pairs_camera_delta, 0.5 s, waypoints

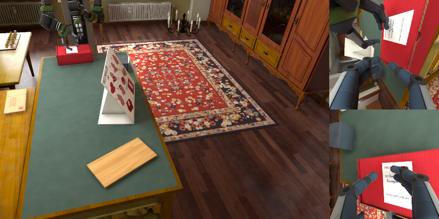R -649 -451 1866, 42 82 39, -88 48 -5, 32, tips 0 -23 145, 12 22 147, -12 29 149. L -620 -542 1935, 28 90 -32, -20 38 90, 18, tips 0 18 146, 12 -17 147, -12 -17 146. Base. Camera 942, 6 -79 -61

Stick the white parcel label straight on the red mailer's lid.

R: position x=-6 y=+6 z=+22 rotation rx=+0.1 ry=+0.0 rz=-0.1 grip=-3 thumb thumb_x=+0 thumb_y=+1 thumb_z=+0 index index_x=+0 index_y=+0 index_z=+0 middle middle_x=+0 middle_y=-6 middle_z=-2 | L: position x=+0 y=+0 z=+0 grip=-1 thumb thumb_x=+0 thumb_y=+0 thumb_z=+0 index index_x=+0 index_y=+0 index_z=+0 middle middle_x=+0 middle_y=+1 middle_z=+0 | base forward=+0 left=+0 turn_left=+0.0
